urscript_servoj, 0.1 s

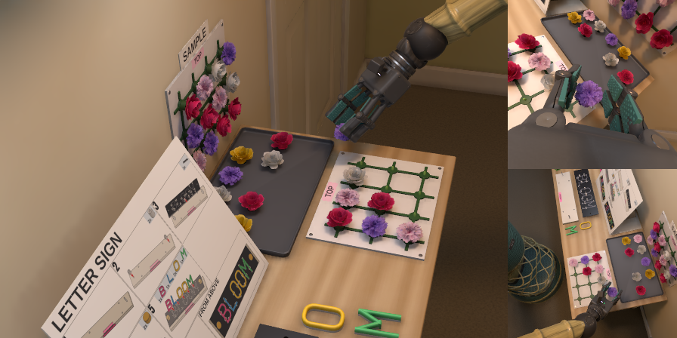R joints 144 35 17 109 27 -25 82, 783 -171 103, 35 69 -63, 89 -45 0, 48. Torso joints 435. Base. Camera 110 869 963, 52 -58 -62, -77 -64 -5
servoj([2.5071, 0.6026, 0.2932, 1.8962, 0.4720, -0.4284, 1.4233])
rq_move(145)
set_torso([0.435])
set_base([0.000, 0.000, 0.0000])

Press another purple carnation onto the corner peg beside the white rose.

servoj([2.5240, 0.6399, 0.2776, 1.9562, 0.4473, -0.4335, 1.3794])
rq_move(178)
set_base([0.000, 0.000, -0.0002])
